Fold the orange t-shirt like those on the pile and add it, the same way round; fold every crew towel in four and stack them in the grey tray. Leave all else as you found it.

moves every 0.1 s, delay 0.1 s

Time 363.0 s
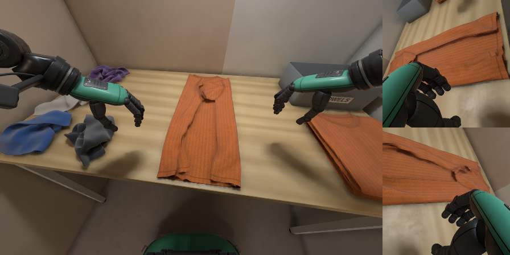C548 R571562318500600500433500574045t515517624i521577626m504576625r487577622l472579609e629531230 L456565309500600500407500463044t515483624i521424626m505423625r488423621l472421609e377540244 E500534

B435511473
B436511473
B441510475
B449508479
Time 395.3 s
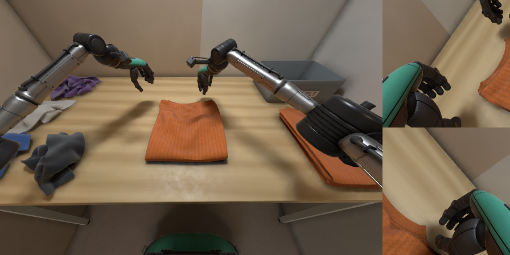C548 R514583383500600500470500595020t515530624i521564625m504565625r487565622l472567609e572546292 L452572376507599511449513415049t515485624i521421625m504420626r488420622l472418609e402550277 E500534

R505500494t500484500i500516500m500516500r500512500l501513500 L513508502497496502500
R506501493498500499500r500511500 L516510502496495502500
R507501493m500505500l500506500 L517510503496495502500
R506500492499501500500l500504500 L517510503495495502500
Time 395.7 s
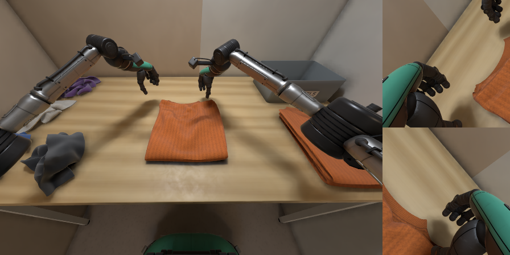C548 R516583381501600498470502595054t515513624i521582625m504582625r487581622l473582609e574547292 L457575376504600507454508412056t515489624i521418625m504418625r488417622l472415609e405550279 E500534

R507500492499501500500 L517511503495494502500
R507501492498501500500e510498498 L518511502496494502500
R507501493 L517511502496495503500
R507500493499500499500 L515510502496495502500
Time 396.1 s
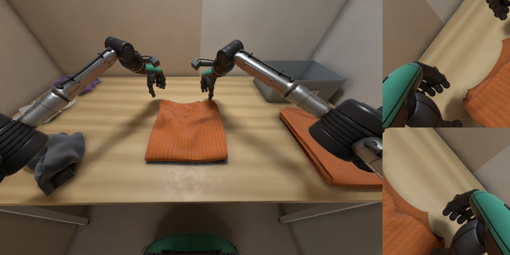C548 R519583378501600497471503596056t515511624i521582625m504582625r487583622l473585609e578547291 L463579377501600501460502408056t515489624i521418625m504418625r488417622l472415609e411550283 E500534

R506500493499500499500 L514509503496495502500
R504500495 L511507501
R502500497499500500500 L507504501499498501500
L503502500
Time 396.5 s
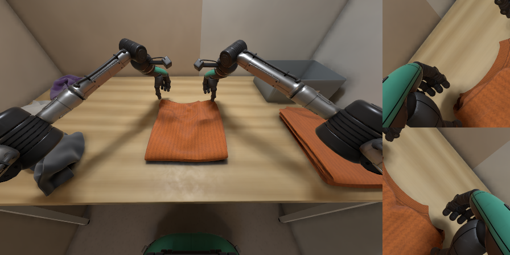C548 R521584375502600496471504596056t515511624i521582625m504582625r487583622l473585609e582547289 L469583378499600496466496406056t515489624i521418625m504418625r488417622l472415609e417550287 E500534

hold
L500499500500500500500
L500499500
hold
R500500499
R500503500 L500503500
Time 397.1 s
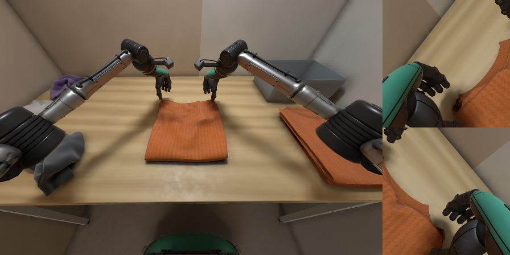C548 R521584375502600495471505596056t515511624i521582625m504582625r487583622l473585609e582547289 L470584378498600495467495406056t515489624i521418625m504418625r488417622l472415609e418550287 E500534

R501508500 L501508500
R500513501 L501513501e500502500
R500515501 L501515501
R500513500 L500513501
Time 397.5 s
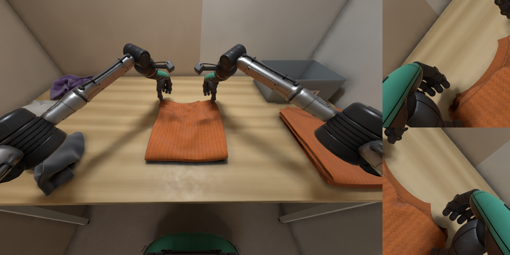C548 R521587375502600495471505596056t515511624i521582625m504582625r487583622l473585609e582548289 L470587378498600495467495406056t515489624i521418625m504418625r488417622l472415609e419550287 E500534

R500510500 L500511501
hold
R500502500
hold
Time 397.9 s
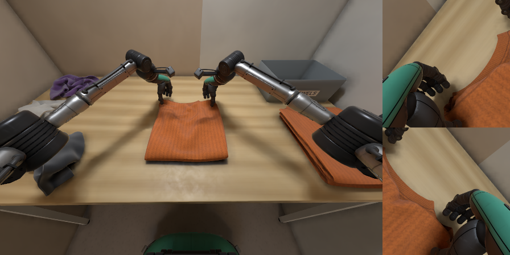C548 R521591375502600495471505596056t515511624i521582625m504582625r487583622l473585609e581550289 L470591379498600495467495406056t515489624i521418625m504418625r488417622l472415609e419552286 E500534

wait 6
R500502500 L500501499
R500504500 L500504499
R500507499 L500507500
R500509499 L500509500
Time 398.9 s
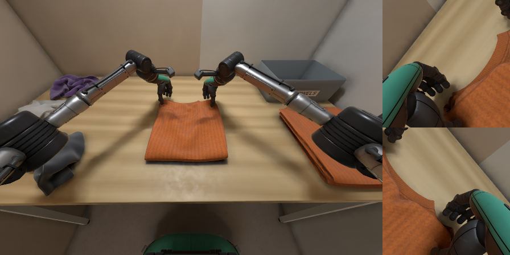C548 R521592375502600495471505596056t515511624i521582625m504582625r487583622l473585609e581550289 L470592379498600495467495406056t515489624i521418625m504418625r488417622l472415609e419552286 E500534

R500510500 L500510500
R500509500 L500510499
R500508500 L500508500
R500507500 L500506500
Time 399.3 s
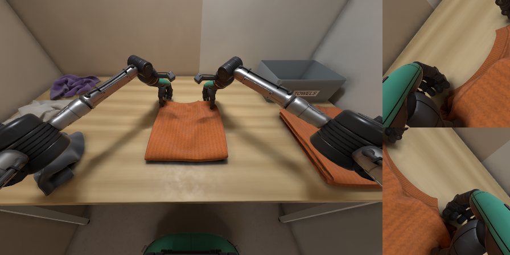C548 R521595375502600495471505596056t515511624i521582625m504582625r487583622l473585609e581552288 L470595379498600495467495406056t515489624i521418625m504418625r488417622l472415609e419554286 E500534

hold
L500504500
R500505500
hold
Rt501501500
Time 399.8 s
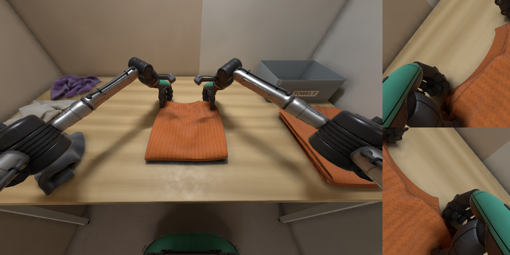C548 R521596376502600495471505596056t514511624i521582625m504582625r487583622l473585609e581552289 L470596379498600495467495406056t514489624i521418625m504418625r488417622l472415609e419554286 E500534

Rt501504500i500497500m500497500r500497500l500498500 Lt501496500i500503500m500503500r500503500l500503500
R501505499t501506500i500495500m500495500r500495500l500496500 L500503499t501494500i500505500m500505500r500505500l500506500
R501504498i500495500m500495500r500495500l500496500 L499503498i500505500m500505500r500505500
R501505498i500495500m500495500r500495500l500496500 Li500505500m500505500r500505500l500506500
R501505498t501505500i500495500m500495500r500495500l500496500 L499503499t501496500i500505500m500505500r500505500l500506500
